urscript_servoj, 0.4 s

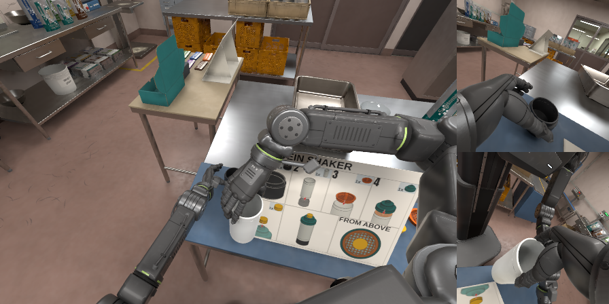R joints 73 64 -77 131 111 -68 -51, 323 -137 245, 0 0 -100, -38 93 0, 73, tips 13 -2 105, 18 84 106, 3 82 105, -11 78 103, -23 80 89. L joints 22 -3 -44 72 5 -23 80, 544 -158 66, 15 -85 -50, -99 -17 0, 81, tips 13 10 103, 18 -89 104, 3 -90 105, -11 -90 102, -24 -88 86. Torso joints 792. Base. Camera 129 -27 662, 64 -22 -73, -32 -95 0
servoj([1.2777, 1.1219, -1.3526, 2.2894, 1.9306, -1.1834, -0.8937]) # right
rq_move(24) # right
set_thumb([0.013, -0.002, 0.105]) # right
set_index([0.018, 0.084, 0.106]) # right
set_middle([0.003, 0.082, 0.105]) # right
set_ring([-0.011, 0.078, 0.103]) # right
set_little([-0.023, 0.080, 0.089]) # right
servoj([0.3758, -0.0500, -0.7720, 1.2559, 0.0821, -0.4084, 1.3959]) # left
rq_move(0) # left
set_thumb([0.013, 0.010, 0.103]) # left
set_index([0.018, -0.089, 0.104]) # left
set_middle([0.003, -0.090, 0.105]) # left
set_ring([-0.011, -0.090, 0.102]) # left
set_little([-0.024, -0.088, 0.086]) # left
set_torso([0.792])
set_base([0.000, 0.000, 0.0000])

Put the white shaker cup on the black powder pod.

servoj([1.2779, 1.1217, -1.3526, 2.2904, 1.9300, -1.1831, -0.8924]) # right
rq_move(72) # right
set_thumb([0.013, 0.017, 0.106]) # right
set_index([0.017, 0.076, 0.107]) # right
set_middle([0.003, 0.074, 0.105]) # right
set_ring([-0.011, 0.077, 0.103]) # right
servoj([0.4396, -0.1352, -0.8173, 1.0184, -0.0552, -0.2752, 1.5480]) # left
rq_move(9) # left
set_thumb([0.013, 0.006, 0.104]) # left
set_index([0.018, -0.084, 0.105]) # left
set_middle([0.003, -0.085, 0.105]) # left
set_ring([-0.011, -0.085, 0.102]) # left
set_little([-0.024, -0.085, 0.088]) # left
set_base([0.000, 0.000, 0.0002])
